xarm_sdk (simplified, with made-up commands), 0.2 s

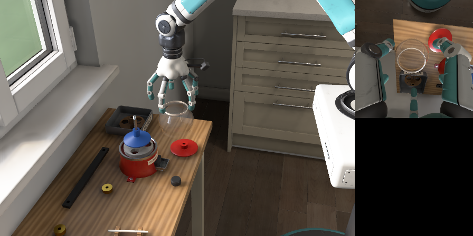R 572 -198 132, 0 0 -100, 83 56 0, 133, tips 0 -75 147, 71 -23 147, 44 60 147, -43 60 147, -72 -24 147. Base. Camera 384 862 801, 14 -81 -57, -99 -14 -4
arm.set_servo_cartesian([571.7, -197.5, 131.9, 179.8, -0.2, 124.0])
arm.set_gripper_position(715)
arm.move_thumb(0.0, -75.1, 146.6)
arm.move_index(70.7, -23.2, 147.1)
arm.move_middle(43.6, 60.2, 146.8)
arm.move_ring(-43.4, 60.0, 146.8)
arm.move_little(-71.6, -23.7, 146.8)
base.move(0.0, 0.0, 0.0)

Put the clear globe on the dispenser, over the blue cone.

arm.set_servo_cartesian([569.7, -202.7, 120.8, 179.9, 0.1, 124.0])
arm.set_gripper_position(735)
arm.move_thumb(0.0, -76.0, 146.5)
arm.move_index(73.2, -23.6, 146.9)
arm.move_middle(44.8, 62.3, 146.6)
arm.move_ring(-44.7, 62.1, 146.8)
arm.move_little(-72.7, -24.1, 146.7)
base.move(-0.2, 0.0, 0.0)
